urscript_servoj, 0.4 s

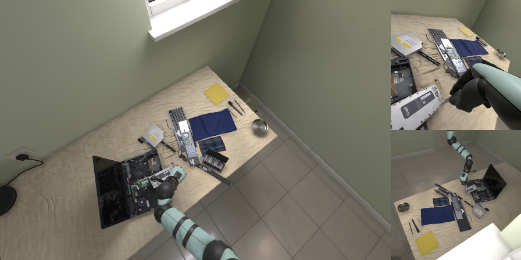R joints -23 2 73 56 -55 43, 397 6 862, 9 20 -98, 35 -92 -16, 0, tips 15 38 124, 21 53 125, 5 51 124, -12 43 55, -28 40 51. Torso joints 596. Base. Camera 246 -34 1777, 30 -22 -93, -59 -81 0
servoj([-0.3930, 0.0428, 1.2816, 0.9796, -0.9665, 0.7507])
rq_move(255)
set_thumb([0.015, 0.038, 0.124])
set_index([0.021, 0.053, 0.125])
set_middle([0.005, 0.051, 0.124])
set_ring([-0.012, 0.043, 0.055])
set_little([-0.028, 0.040, 0.051])
set_torso([0.596])
set_base([0.000, 0.000, 0.0000])

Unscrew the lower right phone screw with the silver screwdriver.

servoj([-0.3898, 0.0286, 1.2858, 0.9431, -0.9505, 0.7671])
set_thumb([0.017, 0.052, 0.118])
set_index([0.020, 0.043, 0.121])
set_middle([0.005, 0.047, 0.122])
set_ring([-0.012, 0.042, 0.056])
set_little([-0.027, 0.040, 0.051])
